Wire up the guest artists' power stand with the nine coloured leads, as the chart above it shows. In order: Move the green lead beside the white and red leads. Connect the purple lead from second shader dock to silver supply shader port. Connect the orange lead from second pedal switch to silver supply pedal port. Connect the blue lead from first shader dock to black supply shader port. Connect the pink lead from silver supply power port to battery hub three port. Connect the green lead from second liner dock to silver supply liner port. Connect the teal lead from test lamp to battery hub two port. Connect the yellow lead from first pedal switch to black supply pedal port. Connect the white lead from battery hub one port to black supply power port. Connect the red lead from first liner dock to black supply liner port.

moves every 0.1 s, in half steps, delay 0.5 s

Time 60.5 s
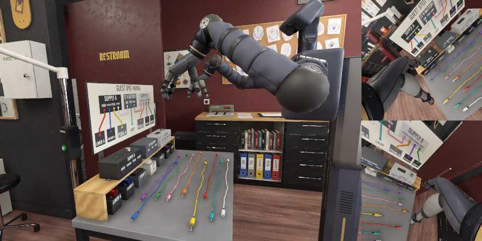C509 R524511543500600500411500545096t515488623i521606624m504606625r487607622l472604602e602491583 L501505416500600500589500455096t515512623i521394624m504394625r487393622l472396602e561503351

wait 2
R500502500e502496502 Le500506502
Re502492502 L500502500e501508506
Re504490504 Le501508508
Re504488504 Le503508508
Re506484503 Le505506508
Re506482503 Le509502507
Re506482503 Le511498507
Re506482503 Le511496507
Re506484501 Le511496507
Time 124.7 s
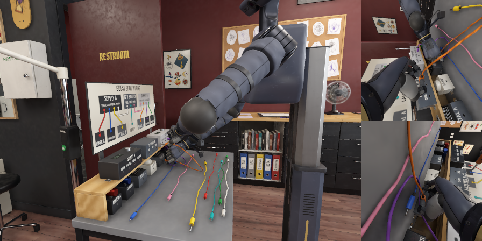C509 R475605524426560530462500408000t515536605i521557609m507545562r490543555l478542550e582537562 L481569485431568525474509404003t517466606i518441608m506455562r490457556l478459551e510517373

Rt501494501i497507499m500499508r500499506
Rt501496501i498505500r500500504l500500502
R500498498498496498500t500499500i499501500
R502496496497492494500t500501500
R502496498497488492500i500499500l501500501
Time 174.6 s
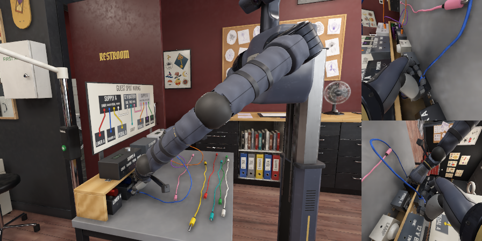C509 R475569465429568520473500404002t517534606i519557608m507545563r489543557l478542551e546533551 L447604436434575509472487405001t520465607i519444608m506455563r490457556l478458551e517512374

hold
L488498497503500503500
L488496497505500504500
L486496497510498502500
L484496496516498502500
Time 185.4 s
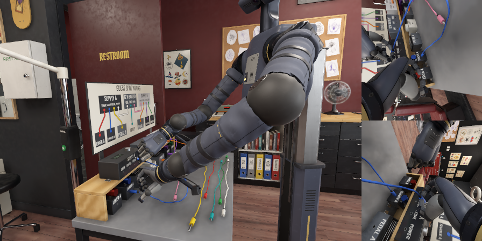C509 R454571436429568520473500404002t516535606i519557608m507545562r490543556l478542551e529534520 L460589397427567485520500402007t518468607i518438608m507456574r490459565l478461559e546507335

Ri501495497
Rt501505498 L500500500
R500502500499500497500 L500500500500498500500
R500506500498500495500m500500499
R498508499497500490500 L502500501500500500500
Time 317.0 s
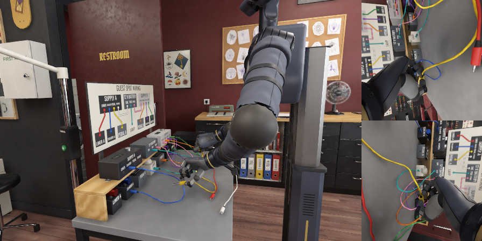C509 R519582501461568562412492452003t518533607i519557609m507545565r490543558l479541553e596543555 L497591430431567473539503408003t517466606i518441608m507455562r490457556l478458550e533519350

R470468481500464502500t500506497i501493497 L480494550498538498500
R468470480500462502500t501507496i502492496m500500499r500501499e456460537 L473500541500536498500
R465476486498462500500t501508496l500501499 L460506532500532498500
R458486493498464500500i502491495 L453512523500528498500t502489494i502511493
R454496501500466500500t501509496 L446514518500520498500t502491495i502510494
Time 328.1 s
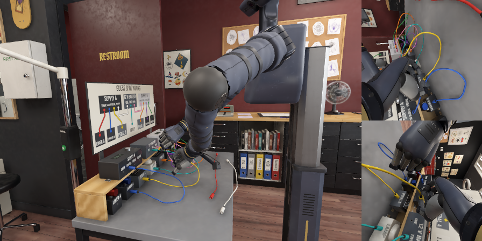C509 R473569461428568514473492404003t517534606i519558609m507544565r490542557l479541552e549528548 L488586439429570501488490401008t518470607i518436608m507457574r490459565l478461559e516500350

R467506492t501508496 L479500399510468503500e531472473
R476504495t501506497i501494497 L478500403510468505500
R488502499t500504498i500495498m500500501 L483500420510474503500
Rm500499502r500500501l500499501 L488500442506482503500
Rr500500502l500499502 L495500471
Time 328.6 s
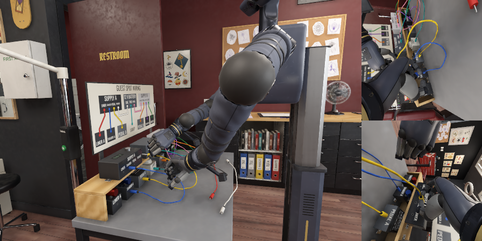C509 R462569446428568514473492404003t517534607i519557609m507545563r490543556l478542551e540527532 L482586410428568487517500402008t518470607i518436608m507457574r490460566l479461559e531495337

Rm500499502r500499502 L499500492500496500500
R500500500t501503498m500500502r500499502
Ri501496497l501500501 L500498502500500500500
L500500500
Rm500500501
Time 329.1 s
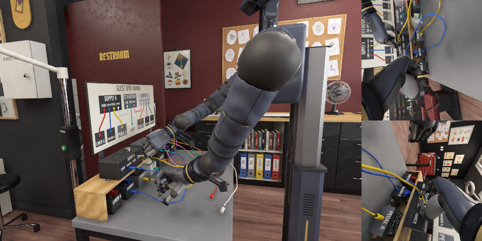C509 R459570445428568514473491404003t517533607i518558609m507544565r490542558l478541553e539526530 L479586392430568478536507407008t518470607i518436608m507457574r490460566l479461559e535490333

R500500500t500504498i501495498
R498508500500498498500t500505498i501494498m500500499r500500499
R498518500500496498500i501494497r500501499l500500499
R496530498498496496500m500500498r500501498
R496536496498496496500t501506497i501493496
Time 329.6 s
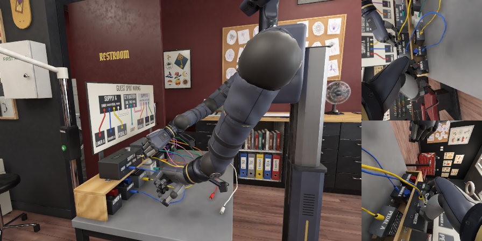C509 R459570445428568514473491404003t517533607i518558609m507544567r490541559l478541554e539526530 L478586391430568477537507407008t518470607i518436608m507457574r490460566l479461559e536490333

R494528497498496496500t501510495i502490494
R492516499t502513493i503487492l500501499
R488506503m500500499r500501499
R485502504500498500500
R485500504t501513493m500501499
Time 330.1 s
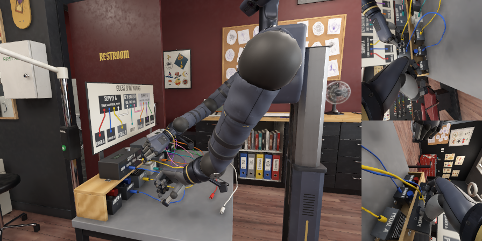C509 R458576445429570511476491403003t517533607i518557609m507544565r490542558l478541553e539526528 L478586392430568477537507407008t518470607i518436608m507457574r490460566l479461559e535490333

R490498503
R494498501
hold
hold
R489500505
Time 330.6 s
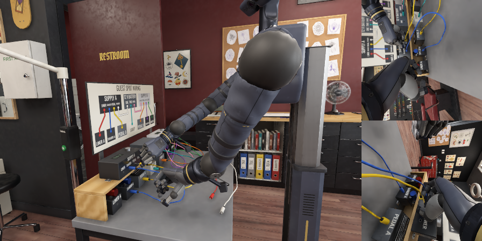C509 R455578445430571510477491403003t518533607i518557609m507545563r490543557l478542552e537524527 L478586392430568477537507407008t518470607i518436608m507457574r490460566l479461559e535490333

R481500510
R479498512t501514492i503486491m500500499r500500499l501500499
R481500512498500500500t500517491i503484490
R487500509490500503500t501519489i504482488
R491498509479502506500t501521487i504480487
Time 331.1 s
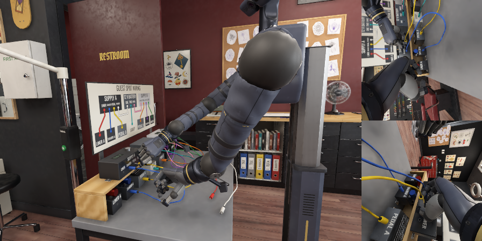C509 R454578445430571510478491403003t518533607i518557609m507545563r490543557l478542552e536524527 L479586392430568477537507407008t518470607i518436608m507457574r490460566l479461559e535490333

R491498509473502507500t501524485i504478485
R491498509475500507500t502526482i505477482
R489500507496500504500
R489500505519500496500
R489500505529502493500
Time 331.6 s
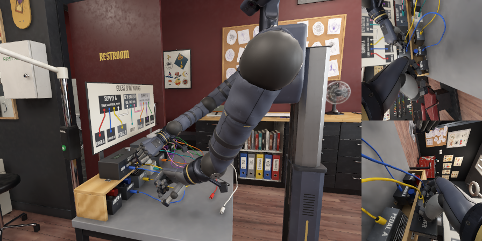C509 R452578446429570504478483404003t519533607i519557608m507545562r490543556l478542551e538526528 L479586391430568477537507407008t518470607i518436608m507457574r490460566l479461559e536490333

R489500505527502493500
R489500507508500497500
R489500509485500504500
R489498511471502507500
R489500511473502507500
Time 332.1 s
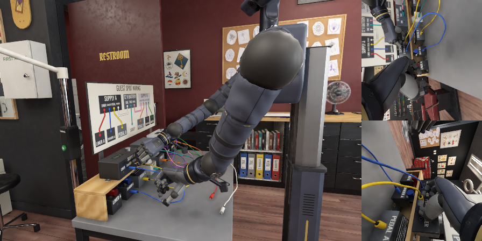C509 R452578446429570507478487403003t519533607i519557608m507545562r490543556l478542551e537525527 L479586391430568477537507407008t518470607i518436608m507457574r490460566l479461559e536490333

R489500509494500503500
R487500507517500496500
R487500505529500493500
R487500507529502493500e452446493
R487500509508502499500e480476500
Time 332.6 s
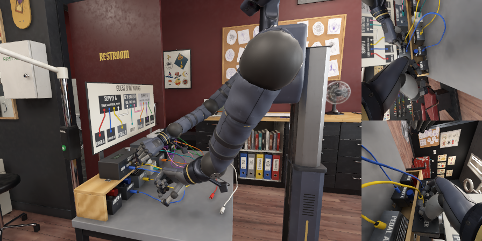C509 R452578446427569498478474406003t519533607i519557608m507545562r490543556l478542551e541529528 L479586392430568477537507407008t518470607i518436608m507457574r490460566l479461559e535490333

R485500510485502504500e515516506
R485500512471500507500
R485500512471500507500
R483500512481502506500
hold
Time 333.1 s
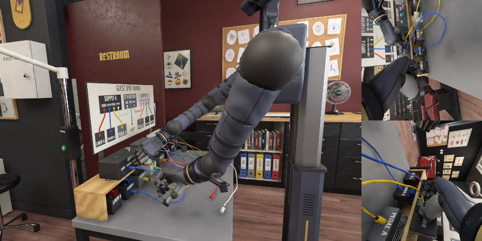C509 R452578446429570508478489403003t520533607i519557608m507545562r490543556l478542551e534522527 L479586391430568477537507407008t518470607i518436608m507457574r490460566l479461559e536490333

hold
Rt500526481
R491500507
hold
hold
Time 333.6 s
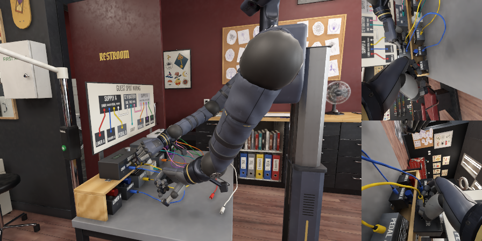C509 R451578446426567495479470407003t520533607i519557608m507545562r490543556l478542551e542530528 L479586391430568477537507407008t518470607i518436608m507457574r490460566l479461559e536490333

R489500507506500499500
R487500507512500497500
R485500508519500494500
R483500508523500494500
R483500508521502494500
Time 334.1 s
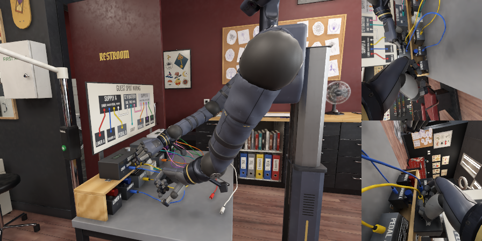C509 R450578446426567495479470407003t520533607i519557608m507545562r490543556l478542551e542530528 L479586391430568477537507407008t518470607i518436608m507457574r490460566l479461559e535490333

R485500508515502496500
R489500509508500497500
hold
Rt499525481i505476482
R489500509502502500500
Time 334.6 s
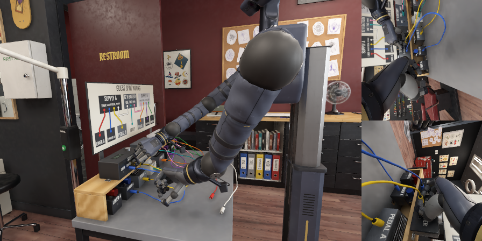C509 R449578447429570505478485404003t520534607i519557608m507545562r490543556l478542551e535522527 L479586391430568477537507407008t518470607i518436608m507457574r490460566l479461559e535490333

hold
hold
R493500507t499520487i503481487 L508502505500496500500
R498500504t499507496i501493496 L517506508502492498500
R500500502t500499500i500501500 L529510511502488498500
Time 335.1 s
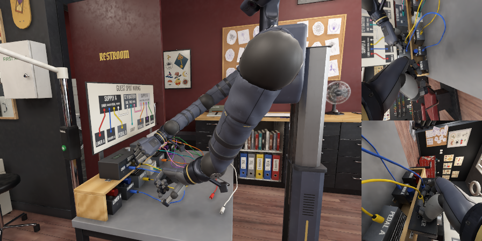C509 R449578447430571508478489403003t520533607i519557608m507545562r490543556l478542551e533520527 L479586391430568477537507407008t518470607i518436608m507457574r490460566l479461559e536490333

R502498500t500497500i499502500 L539512512502484496500
R504494500t501496501i500503500 L545512515502482496500
R508490501t500499500i500501500 L547512513502482496500
R520482500500502500500t500498500i500504500m500499502r500499502l500499501 L545512513502482498500
R536474506500506500500t498500499m500499507r500497503l500498504 L545512513502482498500
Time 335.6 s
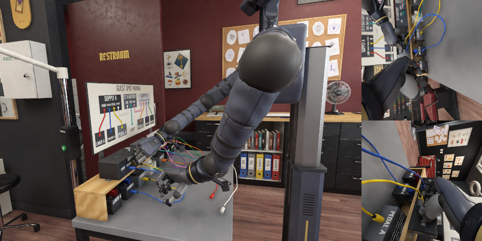C509 R449578447430571508477489403003t519533607i519558608m507545562r490543556l478542551e533520527 L482587393432569474542508409008t518470607i518436608m507457574r490460566l479461559e535492334

R560474519498514498500i499503499m500498507r500498506l500499503 L545512513502482496500
R581476529498522498500i499501499m499499507r500500504l501499505 L545512513502482496500e494532517
R592488542498528498500m499500505r500500503l500500503 L544512517502482498500
R591500550498530498500r500500502l500500503e566546539 L542510517502482498500
R587516556498530496500r500500502l500500502 L543508513502480496500
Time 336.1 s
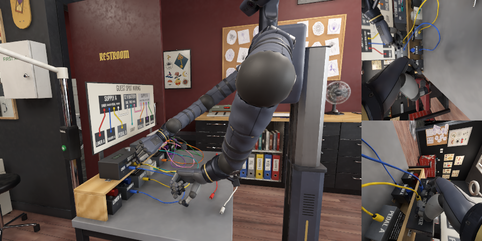C509 R453574447430571510475489404009t519530607i518562609m507544565r490541558l478540552e535521530 L494591396439571466556508418008t518470607i518436608m507457574r490460566l479461559e535499336

R584524557498528496500t500501500m500500501r500500502 L543504513502480496500
R582528559500528498500m500500501r500500502 L545502513502482496500
R582528561500530498500l501500501 L547502513502482496500
R584530561500530496500r500500501 L545500513502482498500
R584530561498528496500l500499501e574520526 L545500515502482498500
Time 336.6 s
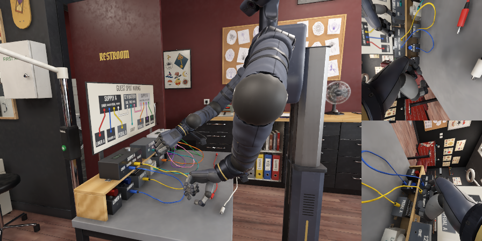C509 R479573461437573525451488414009t518530607i518564608m506543573r490541564l478540558e551533542 L507594399449574457571509430008t518470607i518436608m507457574r490460566l479461559e535508340

R582528559498528498500e572514526 L545500515502482496500
R582528559500528498500i500499500e572512524 L545500513502482496500
R584528559500528496500e574508522 L545500513502482496500
R584526559498530496500e574504522 L543502513502482496500
R584522557498530498500e572498520 L535510514502486498500
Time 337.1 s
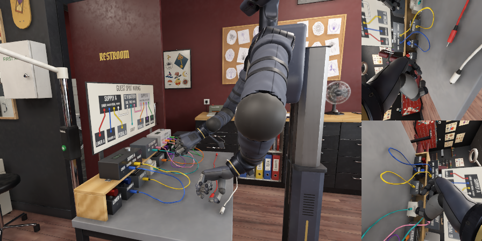C509 R501580477447576539430488429008t518531607i518564608m506543574r490541566l479539559e572541549 L520594402459577451582508443008t518470607i518436608m507457574r490460566l479461559e538517345

R586518558500528498500e570494520 L525520513502488500500
R587516556500528496500e568492519 L515526512500492500500
R587518556500528496500e564488519 L507526509500496498500
R587518556498528496500e562484521 L503522506
R588516558498528496500e560480521 L502516504
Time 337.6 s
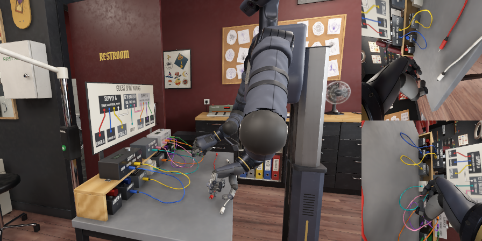C509 R524587494461577550414489450007t518531607i518563608m506543574r490541566l478539560e591542556 L531596406468579448590507456008t518470607i518436608m507457574r490460566l479461559e542525350

R586516558500528496500e556478520 L500510502
R584518557500528498500e552474520 L500504502
R578524557500524498500e546470521
R568532558500518498500e536470524
R545538551500510498500
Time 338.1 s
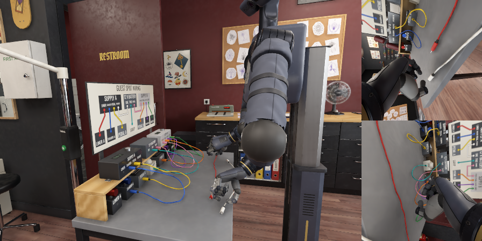C509 R545591508476579556405491471007t518531607i518563608m506543574r490541566l478539560e609538562 L533601408470580447591507459008t518470607i518436608m507457574r490460566l479461559e543530354

R526538541500504498500
R509526525
R503512512
R500504502
hold
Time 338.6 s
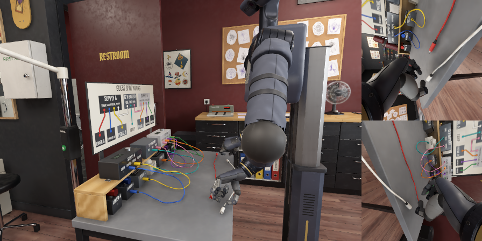C509 R565599524488580559401493490007t518531607i518563608m506543574r490541566l478539560e619531568 L533602408470580447591507459008t518470607i518436608m507457574r490460566l479461559e543530354

hold
hold
hold
R500510498 L500510502500502500500
R500522496 L502520502500504500500
R500530498 L502530502500504500500e497508512
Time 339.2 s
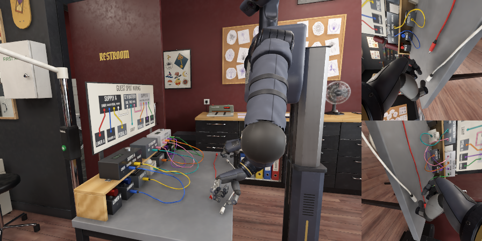C509 R566602526489580559401493490007t518531607i518563608m506543574r490541566l478539560e620529569 L533602408470580447591507459008t518470607i518436608m507457574r490460566l479461559e543530354

R500532498500498500500 L502532502500504500500
R500526500 L500526502
R500518500 L500518500
R500510500 L500510500
hold
Rt502499501 Lt502500501i500501500
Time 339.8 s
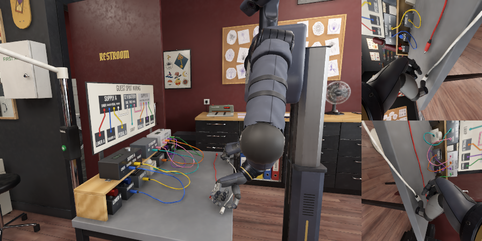C509 R566608526488580559401493489007t518531607i518563608m506543574r490541566l478539560e620531567 L533608408468580448590507456008t518470607i518436608m507457574r490460566l479461559e543532356

Rt502504501i501495500 Lt502496501i500505500
R500504502
Ri501495500 Li501505500
Ri500495500 Li501505500
hold
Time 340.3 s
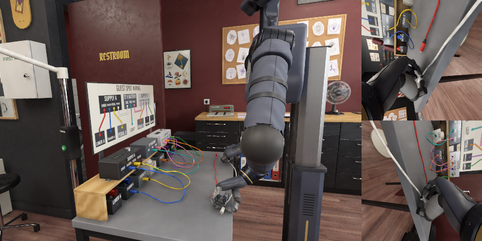C509 R566609525488580559401493489007t516532606i518563608m506543574r490541566l478539560e619532566 L533609409468580448590507456008t516469606i518436608m507457574r490460566l479461559e544532357

Rt502501498i501496498
Rt502510494i502488493m500500498r500500498l501501498 Lt502494496i501508496m500500499r500500499l500500499
Rt503518489i504482488m500500497r500500497 Lt503485491i503515490m500500497r500500497l500500497
Rm500500497r500500497l501501497 Lt504480488i505519487l501500497
Rt503519489i504481488m500500497r500500497 Lt504481489i504518488m500500497r500500497
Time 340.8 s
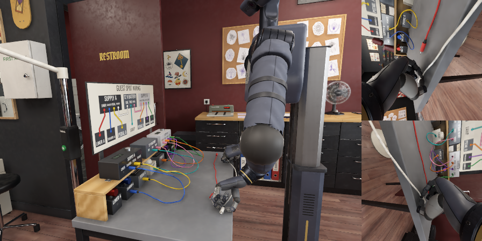C509 R566609525488580559401493489001t516535606i518559608m506543574r490541566l478539560e619532567 L533609409468580449590507456002t516465606i518441608m507457574r490460566l479461559e544533357

Rt503518490i504482489m500500497r500500497l500500498 Lm500500497r500500497l501499498
Rt503517491i504483490m500500497r500500497l500500498 Lt503482490i504518489m500500497l501499498
Rt503516491i503484490m500500497r500500497l500500498 Lt503483490m500500497r500500497l500500498
Rt503515492i503484491m500500497l500501498 Lt503484491i503517490m500500497l500500498
Ri503485491m500500497r500501497l500501498 Li503516490m500500497r500499497l500500498
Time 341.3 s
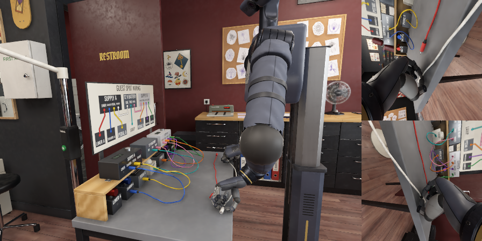C509 R566609526488580559401493489000t517535605i519558607m506543570r490541562l479540556e619532567 L532609409468580449590507456000t516465605i518442607m507457571r490460563l479461557e544533357

R504502498t502514493i502485492l500501498 L502502498t503485492i503516491m500500497l500499498
R504494498i502486492m500501498l500501498 L506494501t503486492i502515491r500499498
R501482494500498498500t502513493r499501499 L504482504498504500500m500499498r500499498l500499499
R491470487502492500500t502511494i501488492m500501499 L493470511498508502500t502488493i502513492l500499499
R476462477504484498500t502506497i501492496m500501499r500501499l500500499 L480464520496516502500t501492496i501508496m500499498r499499499l500499499
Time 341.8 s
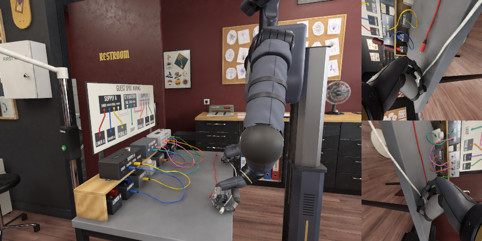C509 R565609526488580559401493489000t517535606i519558607m506543565r490541558l478541553e619532567 L532609409468580449590508456000t517464606i519442607m507456566r490460559l479460553e543532357

R457458469508476499500t502504498i501495497r500501499 L465462530494526501500t501495497i500505497r499499499
R443458466508472499500t501504498e465506504 L454462537492534501500r500498499e458476499
R440460463508470497500e459506506 L450462539490536501500t501496498
R440460463508468497500 L448462539492536501500t501494497i501506497m500500501r500499500
R442458463508468499500 L450464539492534501500t500495497i500505497
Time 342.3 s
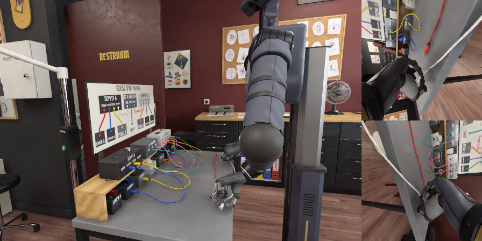C509 R562602522484579560402494481001t517535606i519558608m506545563r490542556l478542551e619531568 L530603412463578450585507448001t517465606i520442608m507455562r490458556l478458551e542531356

R442458463508468499500t500506497i501494497 L452464537492534501500t501494497i501506497
R442458463508470497500t500507496i501493496 L452462539492536501500t501492496i501507496
R440460463506470497500t500508496i501492495 L448462539492536501500t501491495i502508495
R440460463506468499500t501509495i502491494 L448464537492536501500t501490495i502510495e460458496
R439462465508468499500t501511495i502490494 L448464537494536501500t501488494i502511494
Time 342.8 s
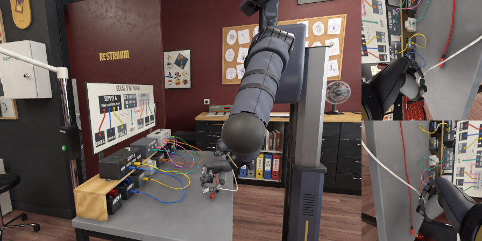C509 R548592513470575559410498456002t518535606i519558608m506545562r490543555l478542550e610533569 L517593422449574457567502426002t517465606i519443608m507455563r490457556l478458551e531524355

R439464465508468497500e436496501 L446466536492536501500
R438464463506468497500t501512494i502489493e432492501 L446468536492534501500i500512493
R438464463506470499500e432490499 L444468536492534501500
R438464463508470499500 L444468536492536501500t502489495i499511493
R437466465508468497500 L444468536492536499500t502490496
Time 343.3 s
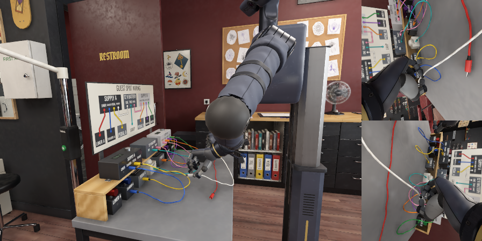C509 R531581503455571554426504433002t517535606i519557608m506545562r490543555l478542550e597534569 L503583432436570470539496408001t517465606i521443608m507455563r490457556l478458551e522514354

R437466465506468497500 L444468536494536499500t503491496i500510494
R435468467506468497500 L442470536494536501500i502509494e466450512
R433476473508470497500 L442476534492534501500t502491496i502509495e462448520
R428486480506474499500 L438484534492532501500i502508495
R425498490504480498500 L434494533494526499500t500491495
